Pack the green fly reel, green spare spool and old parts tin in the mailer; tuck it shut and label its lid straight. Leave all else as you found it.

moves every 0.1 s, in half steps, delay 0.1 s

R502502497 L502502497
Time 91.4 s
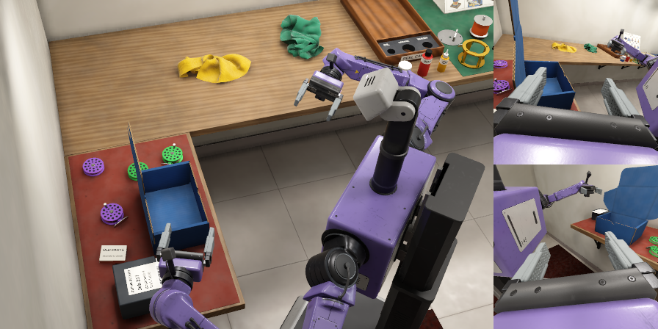C549 R553812572458507409410482540094e656827601 L471805461513507599599497487094e535830365

R500498496 L498500496
R502492497e496488502 L499494497e476476504
R503482495e496478502 L499484497e476466504
R503472495e499466502 L501472498e478454505
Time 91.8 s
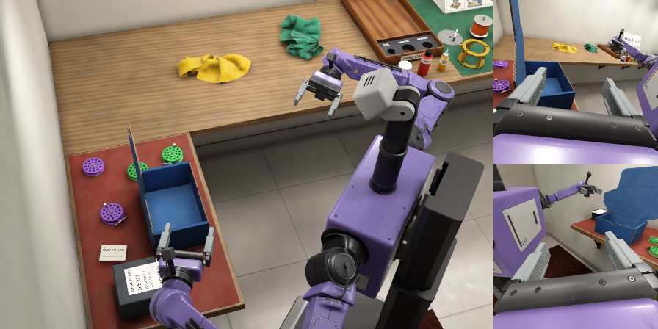C549 R553812572459507409410482540094e656827601 L471805461513507599599497487094e535830365

R500462496e496456502 L499464497e478446505
R500452496e496446502 L500454496e479438503
R500444496e495440504 L500446496e479432503
R500438496e494436506 L501438494e476428504
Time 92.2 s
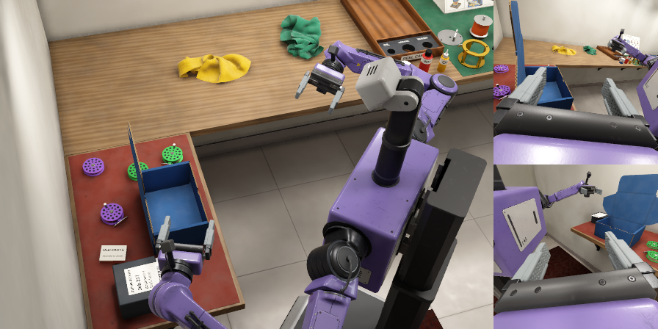C549 R554804572458507409410482540094e656821601 L471797462513507599599497487094e535823366

R499434494e493436507 L501436494e476428504
R499440494e494440506 L500442493e476432504
R499446494e495444504 L499448494e476436504
R500450496e496446502 L500450496e476436504
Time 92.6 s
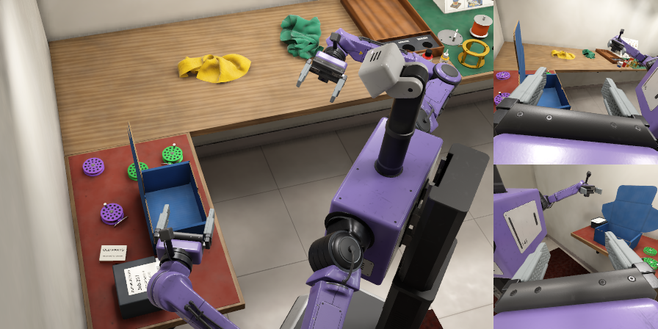C549 R553793572458507409410482540094e656810601 L471786461513507599599496487094e535813365

R500452496e496446502 L499454497e478434505
R501452494e496444502 L500452496e478432505
R501446494e495440504 L500448496e476430504
R500450496e495442504 L500452496e476434504
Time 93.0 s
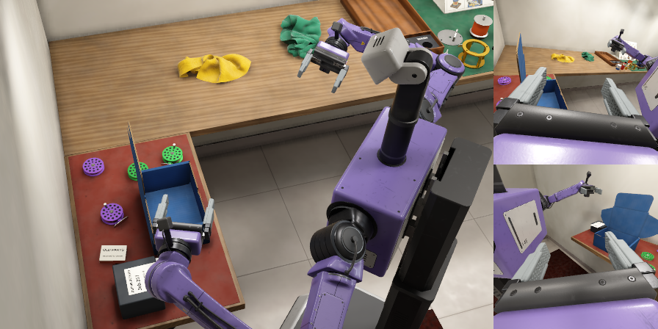C549 R553784572458507409410482540094e656801601 L471777462513507599599497487094e535804366

R500454496e495446504 L500456496e476438504
R500456496e495450504 L500458496e476440504
R500458496e495452504 L499460494e476442504
R501458494e495454504 L500460496e475444506
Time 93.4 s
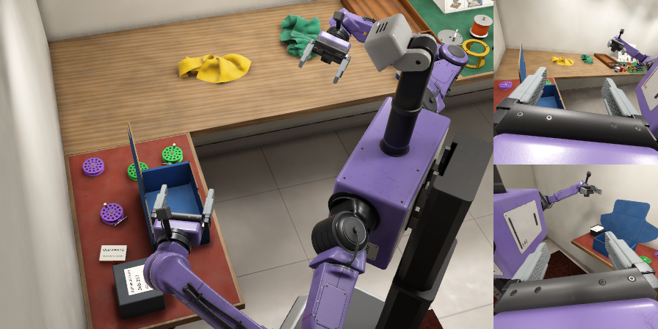C549 R553775572458507409410482540094e656792601 L472768462513507599599497487094e535795365

R501458494e495452504 L500458496e475442506
R501456494e495450504 L500456496e475440506
R500454496e495448504 L499456494e475438506
R500452496e495446504 L499452494e475434506
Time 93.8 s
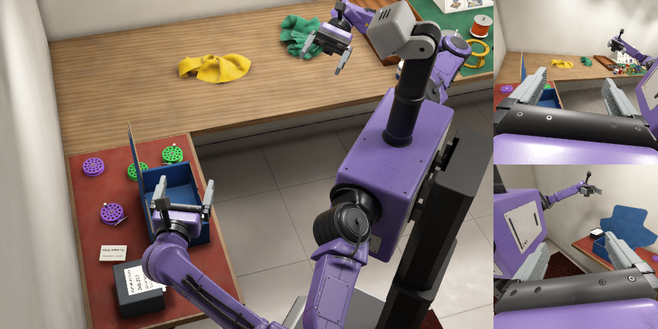C549 R553767572459507409410482540094e656785601 L472760462513507599599497487094e535788365

R500448496e495442504 L499450494e476430504
R500450496e495442504 L500450496e476432504
R501450494e495442504 L500452496e476434504
R501450494e495442504 L500452496e475434506
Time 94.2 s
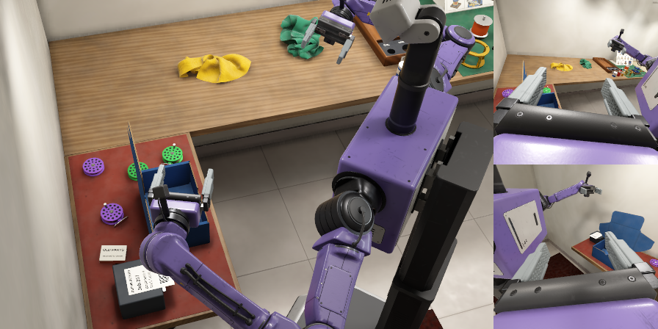C549 R553758572458507409410482540094e656776601 L472751461513507599599497487094e535778365

R501448494e495442504 L499450494e473430505
R499450494e494442506 L499450494e473432505
R499454494e494446506 L500454496e473436505
R500460496e495450504 L500460496e475440506
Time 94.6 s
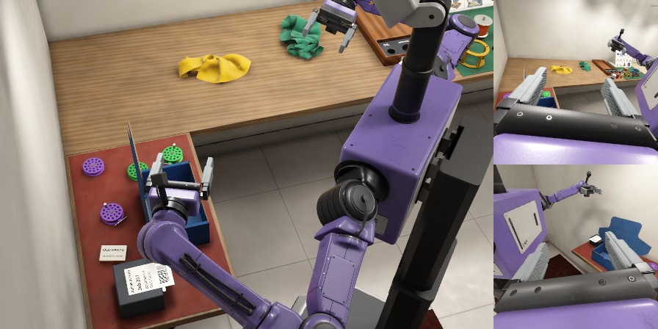C549 R553749572458507409410482540094e656766601 L471742461513507599599497487094e536769365

R500468496e496452502 L500468496e478440505
R501478494e496462502 L499480494e479454503
L499490494e476466504
L499498494
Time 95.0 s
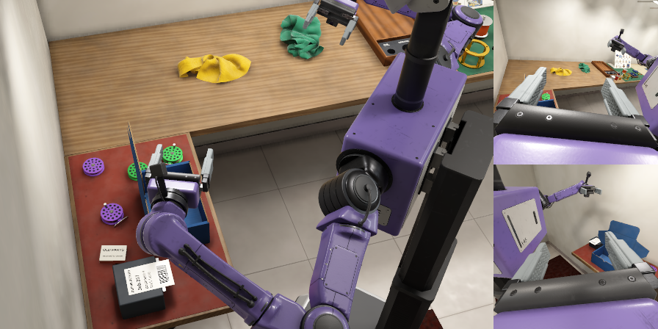C549 R553743572458507409410482540094e657759601 L472736462513507599599497487094e536762365

hold
hold
hold
hold
B504500508
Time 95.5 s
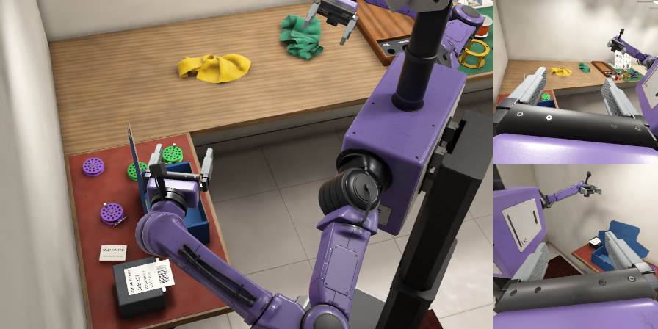C549 R553743572458507409410482540094e657758601 L471736462513507599599497487094e536761365

B512500522
R496500495 B521501540
L492506495 B528501555
R489502495 B534502565
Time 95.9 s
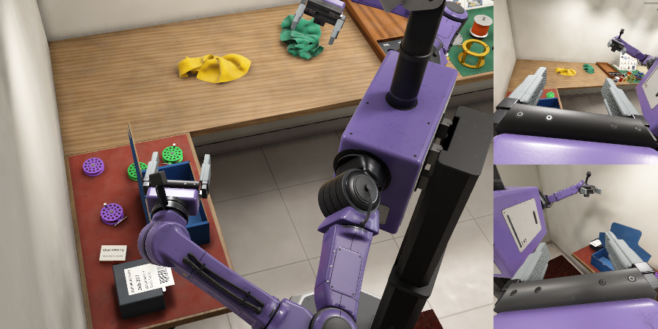C549 R542743571465507406407482533094e646758606 L469736454505507600600497495094e539761364

L495504492 B538502570
B538503571
B535502567
B530502557
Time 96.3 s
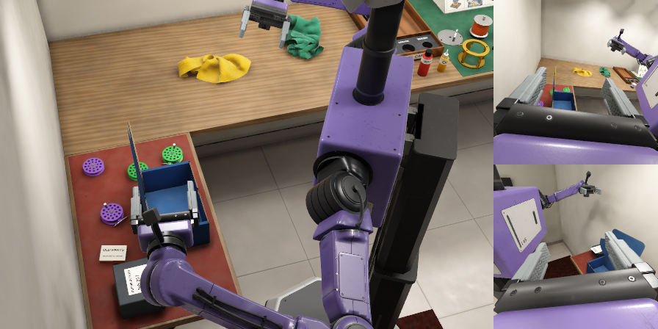C549 R509743563485507401402482513094e606758618 L462736434485507599599496515094e549761360

B524501544
B516501529
B507501512
R510500499 L507498500
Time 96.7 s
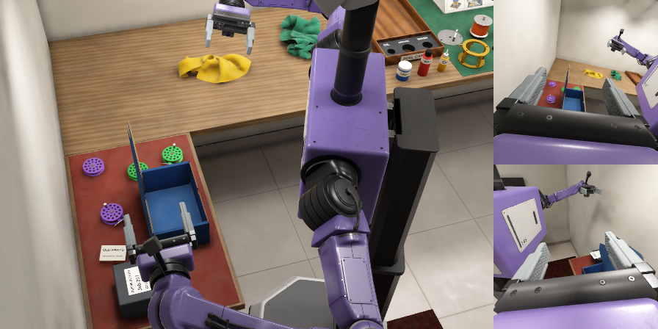C549 R492743555497507400402483502094e577758622 L459737422474507596596496527094e557761359

L507498500
hold
R501500494
hold
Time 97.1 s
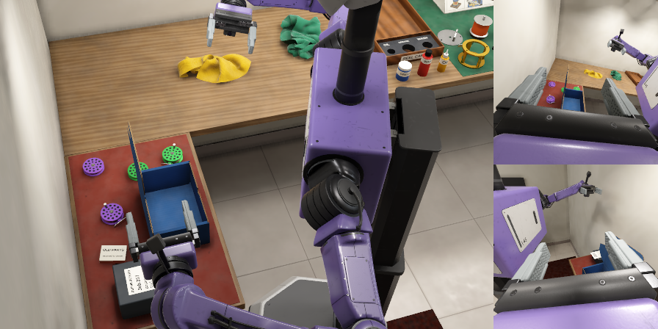C549 R493743556497507400402482502094e577758622 L461736423474507596596497526094e557761359

hold
hold
hold
R493506500499506502500 L505502496 B500500500
